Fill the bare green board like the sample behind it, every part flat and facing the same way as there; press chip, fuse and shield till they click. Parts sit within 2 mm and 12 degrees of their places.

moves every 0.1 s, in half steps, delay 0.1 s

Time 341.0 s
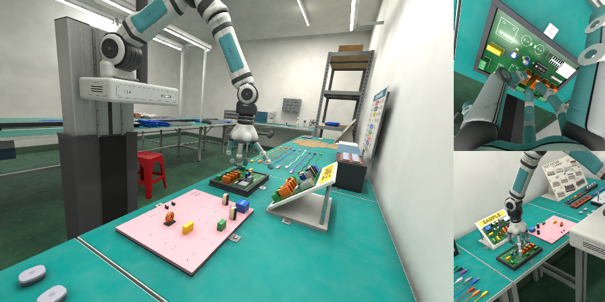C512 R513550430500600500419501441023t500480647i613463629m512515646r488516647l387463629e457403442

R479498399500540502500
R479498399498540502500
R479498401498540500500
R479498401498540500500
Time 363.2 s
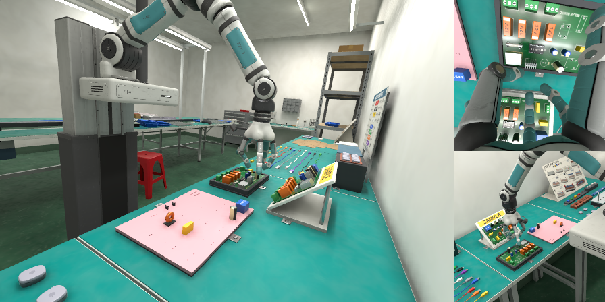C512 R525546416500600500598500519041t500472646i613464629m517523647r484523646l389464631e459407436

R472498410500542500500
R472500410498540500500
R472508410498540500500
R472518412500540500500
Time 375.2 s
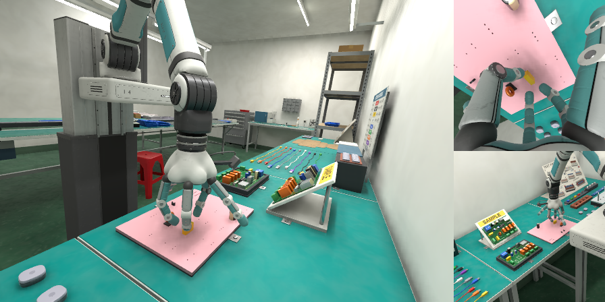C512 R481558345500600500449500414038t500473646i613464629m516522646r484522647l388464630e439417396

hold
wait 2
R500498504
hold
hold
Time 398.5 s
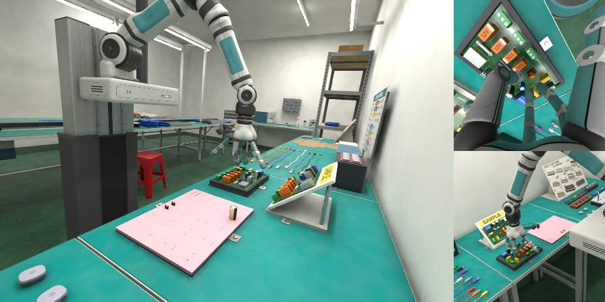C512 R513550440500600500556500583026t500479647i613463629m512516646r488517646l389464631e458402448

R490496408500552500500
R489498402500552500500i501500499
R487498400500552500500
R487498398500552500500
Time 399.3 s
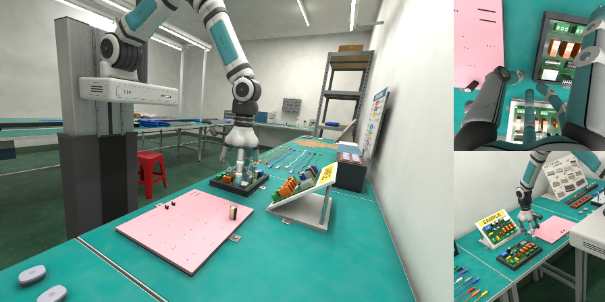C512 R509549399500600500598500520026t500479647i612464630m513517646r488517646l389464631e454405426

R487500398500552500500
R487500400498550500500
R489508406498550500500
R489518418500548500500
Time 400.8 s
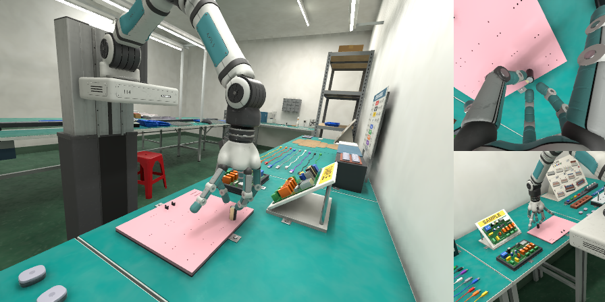C512 R506554362500600500587500451026t500479647i613463629m513517646r488517646l389464631e451418407

R498520502
R498522502
R498516500
R498508502
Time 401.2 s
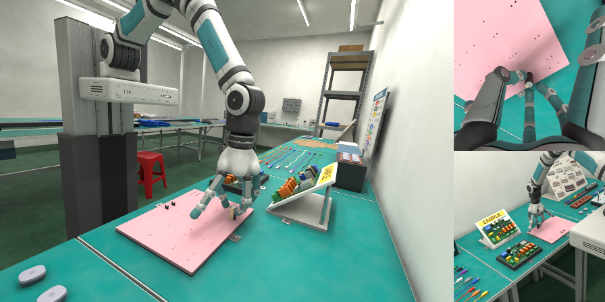C512 R506558362500600500587500451026t500479647i613463629m513517646r488517646l389464631e452421407

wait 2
R498498500
Rt500502500m499499500r501499500l498499498
Rt500505500m497497500r502496500
Rt500505500
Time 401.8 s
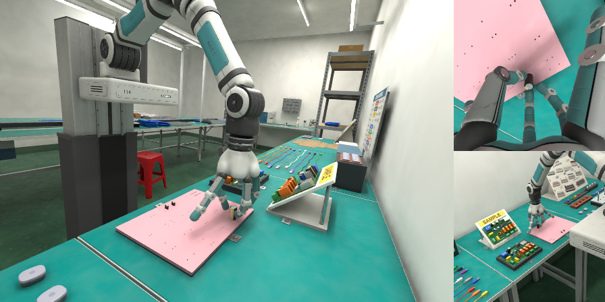C512 R506559362500600500587500451026t500479647i613463629m512517646r488517646l389464631e452421406

Rt500505500m497496500r503496500
Rt500502499i499500500m499499499r501499499l499500499
Rt500505497i496501503m498497498r503497498l501501501
Ri494502505m498497498r502497498l504501503
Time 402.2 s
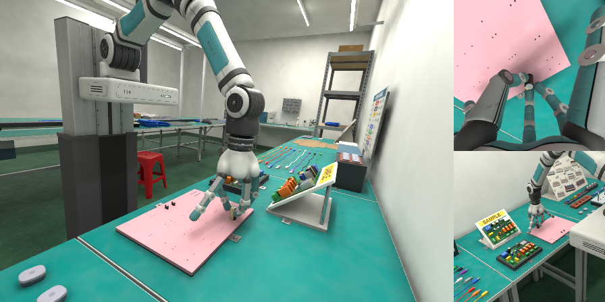C512 R506559362500600500587500451017t500484647i613464629m510513646r490514647l388464630e452421406

Rl504501504
Rt500503499i495502504l503501503
Ri495502504l501501501
Ri494502504l501501501
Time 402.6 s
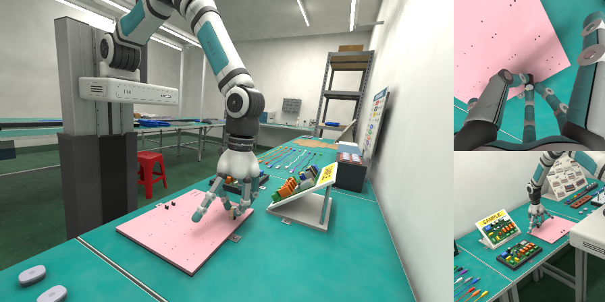C512 R506559362500600500587500451015t500486646i607465634m509513646r491513646l394465635e452421406

R498496500l501500501
R498488500i496501503
R498478500
R498462500i497501502
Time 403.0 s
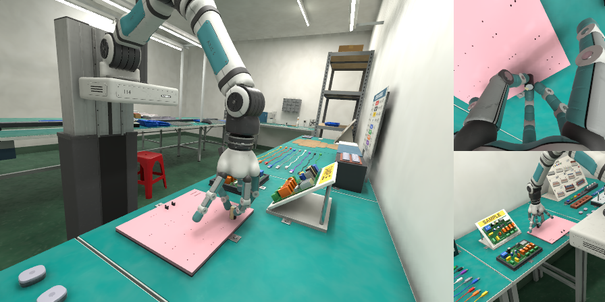C512 R506558362500600500587500451015t500485646i602467638m509513646r491513646l395466637e452421407

R498450502i497501502
R501444510500486500500
R504446521502466500500
R510456537502442500500
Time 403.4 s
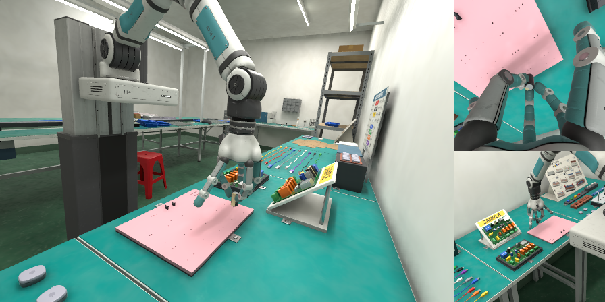C512 R506549363500600500589500455015t500485646i599468640m509513646r491513646l395466637e449414409

R516470554500420500500
R519482565500410500500
R520492569500408500500
R520498571500406500500
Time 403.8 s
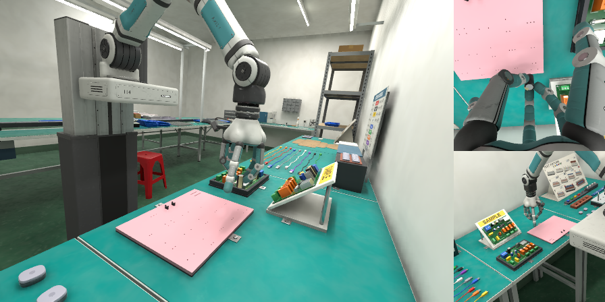C512 R509542374500600500600500509015t500485646i598468640m509513646r491513646l395466636e449407416

R520498571500406500500
R520498573502408500500
R520500573502408500500
R520500571500406500500
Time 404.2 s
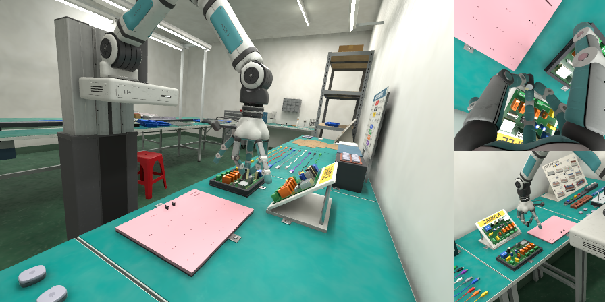C512 R514541390500600500569500573015t500485646i598468640m509513646r491513646l395466636e452405424

R520498571500406498500
R520498571502408498500
R520500571502408500500
R520506571500406500500
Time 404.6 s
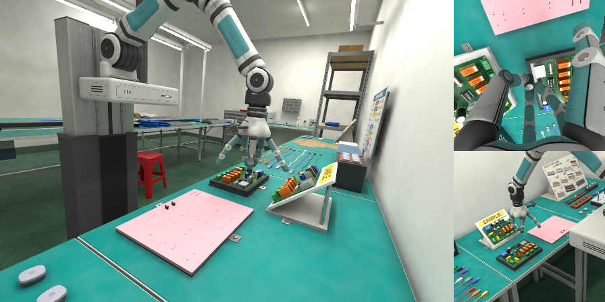C512 R519542406500600500504500600015t500485646i598468640m509513646r491513646l395466636e455404432

R520514569500406498500
R519522565500408498500
R516528558500414500500
R509530541502434500500
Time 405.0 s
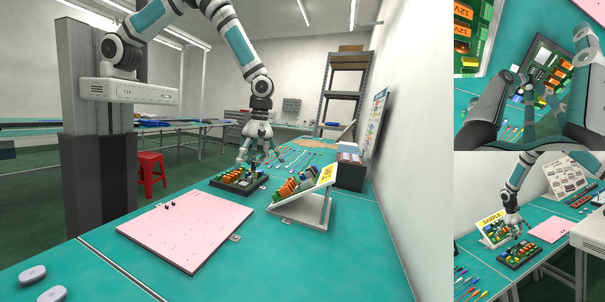C512 R524545422500600500437500577015t500485646i598468640m509513646r491513646l395466636e459406439

R505528523502456500500
R501526510500478498500
R500524502
R496518500
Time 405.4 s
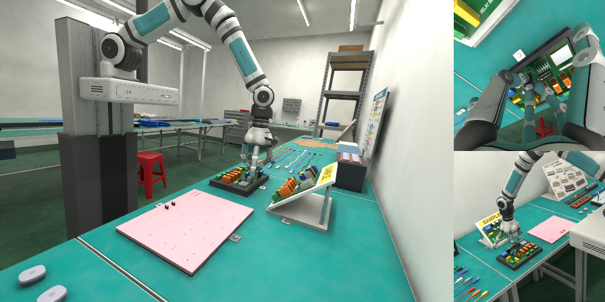C512 R527552428500600500413500549015t500485646i598468640m509513646r491513646l395466636e463410442

R498510500
R498504500
R496500500500500500500
hold
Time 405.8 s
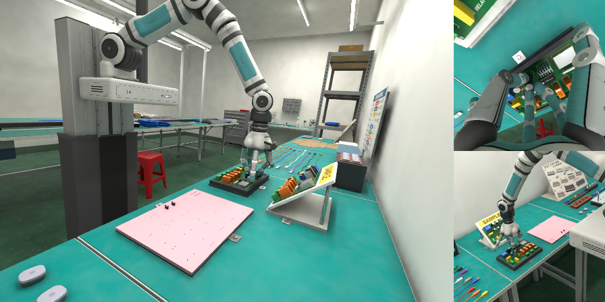C512 R527555428500600500413500550015t500485646i598468640m509513646r491513646l395466636e464412442

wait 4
R496498498
hold
hold
hold
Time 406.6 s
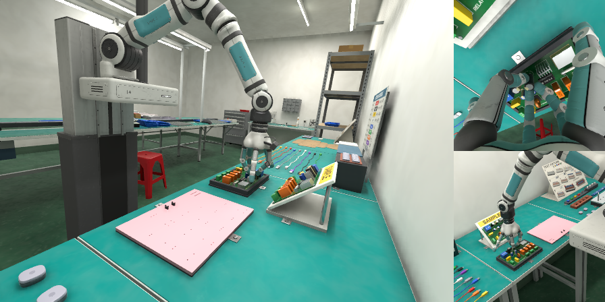C512 R526555428500600500413500549015t500485646i598468640m509513646r491513646l395466636e464412441

R500502500502500500500
R500504500
R498504498502500500500m498499499r502497499
R498502498
R498504500
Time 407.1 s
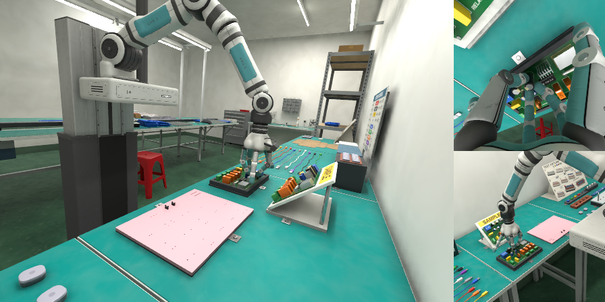C512 R526556428500600501413499549015t500485646i598468640m509513646r491513646l395466636e465413441

R498504500
R498502500
R498502498
R498502500
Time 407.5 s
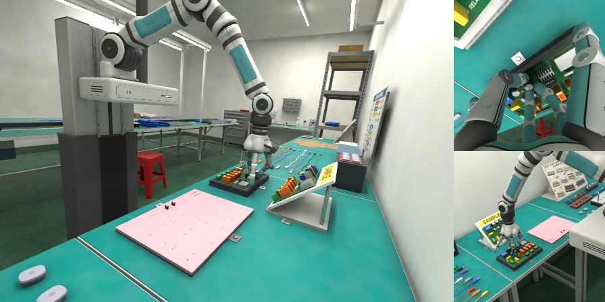C512 R526557428500600501413499549015t500485646i598468640m509513646r490513646l395466636e465414441

hold
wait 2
Rt500501499m499499499r501498499
Rt500501500m500499500r500500501
Rt500499500m500501500r500501500
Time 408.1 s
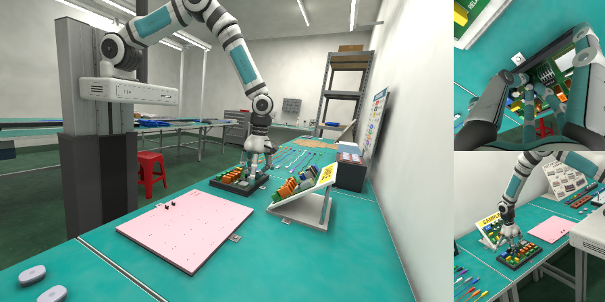C512 R527558428500600501413499550015t500485646i598468640m509513646r491513646l395466636e465415441

Rm501501500r499501500
Rt500499500m501501500r499501499
Rt500498500m501502500r499501500
Rt500498500m501502500r499502500
Rt500497500i503499498l498499498
Ri509497494l495499496
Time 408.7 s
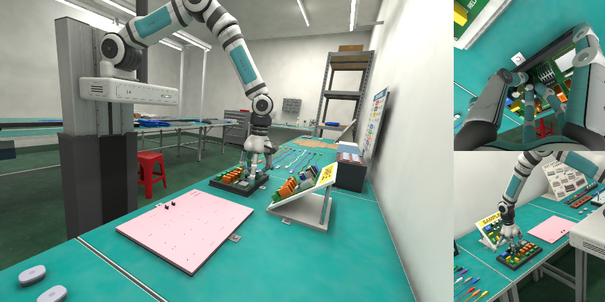C512 R527558428500600501413499550020t500483646i598468640m510515646r489515646l395466636e465415441

Rt500498500i511496492m501500501r499501500l494498494
R498496498i510497493m501500501l494498495
Ri507498494l496499497
hold
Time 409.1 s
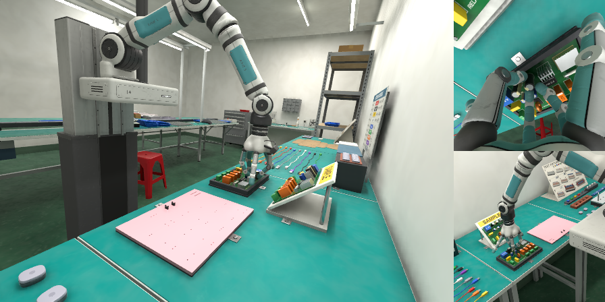C512 R527558428500600501413499550023t500480646i608465633m511516646r488516647l391465633e465415441

Ri502499498l497499497
R496492500i502499498
R496482500
R498476500i503499497
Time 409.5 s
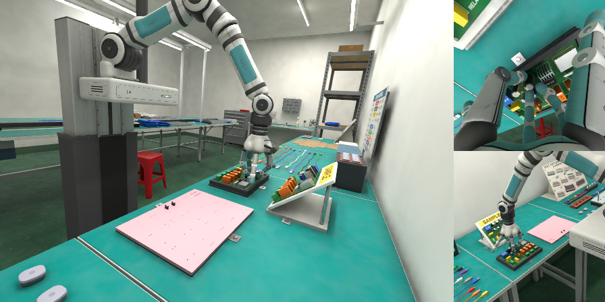C512 R526557428500600501413499550024t500480646i610464632m512516647r488516647l388464630e465414441

R498478500
R498484500
Ri503499497
hold
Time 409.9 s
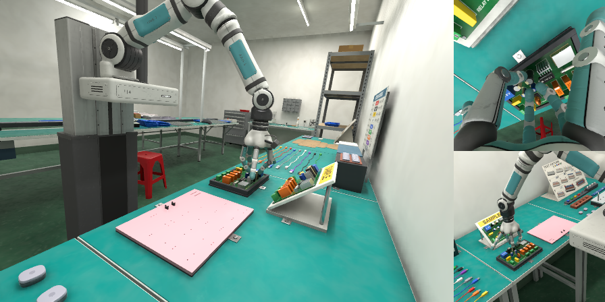C512 R527553428500600501413499550024t500480646i611464631m512516647r488516647l388463629e463411441

hold
R496484500498500500500t500496500m502503500r498503500
R494468499t500493500m504506500r496506500
R484446496498506500500t500490500m506509500r494508500
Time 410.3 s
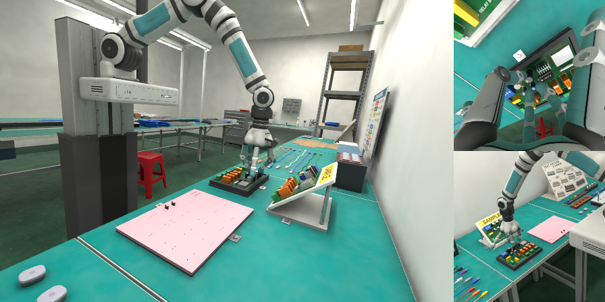C512 R526551428500600501413500550026t500479646i611464631m512517647r488517646l387463629e463411441

R471434493498514500500t500489500m507510500r493509500
R443444487500522500500t500488500m508510500r493510500
R418464481500530500500t500488500m508510500r493510500
R404482477500534500500t500490500m507509500r494509500
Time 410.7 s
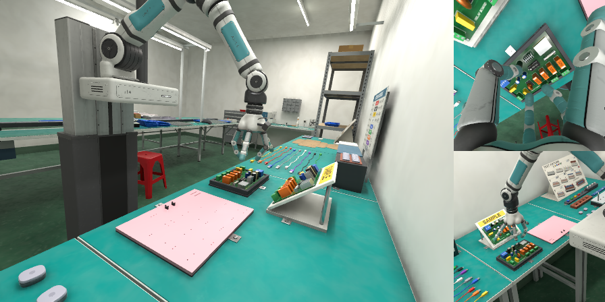C512 R517539426500600500420500561052t500465646i611464631m520528647r480527646l387463629e455400442

R396492476500534500500m504506500
R392498476500536500500
R390500475500536502500
R390500475502534502500
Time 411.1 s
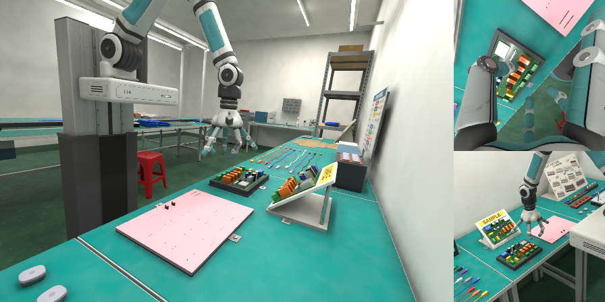C512 R495538420501600500440501580069t500457646i611464630m525535647r475534646l387463629e444390439

R392498476500534500500
R400498477500536500500
R412498480500534502500
R435498487500524502500
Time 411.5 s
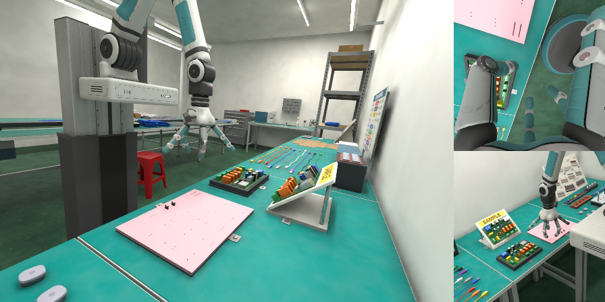C512 R472538415501600500464500593070t500457646i612464630m525535647r475535646l387463629e434384436

R461498491500514502500
R480500496500508502500
hold
hold
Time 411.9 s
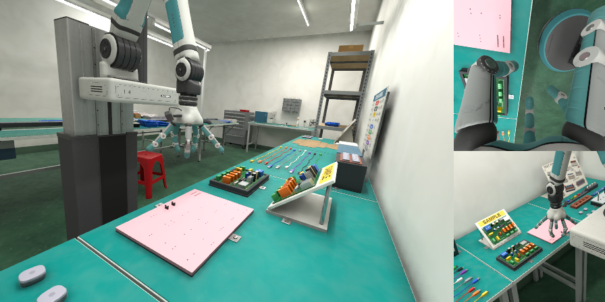C512 R465538414500600500474500596070t500457646i612464630m525535647r475535646l387463629e429382434

hold
hold
hold
hold
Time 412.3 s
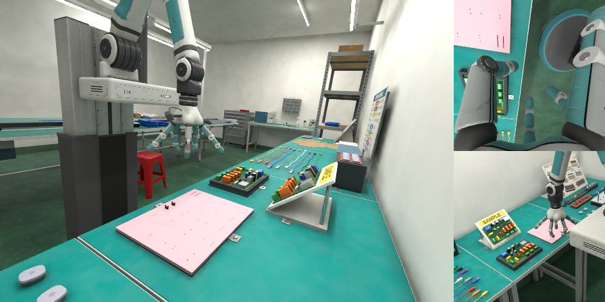C512 R465538414500600500473500596070t500457646i612464630m525535647r475535646l387463629e430382434

hold
hold
hold
hold
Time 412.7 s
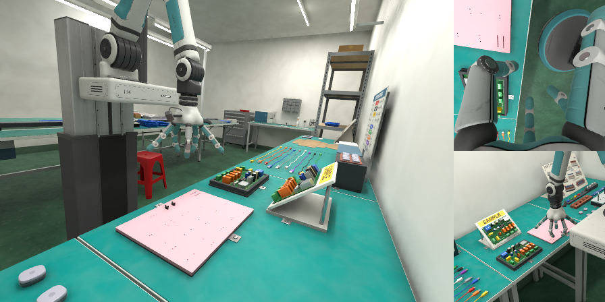C512 R465538414500600500473500596070t500457646i612464630m525535647r475535646l387463629e430382434

done
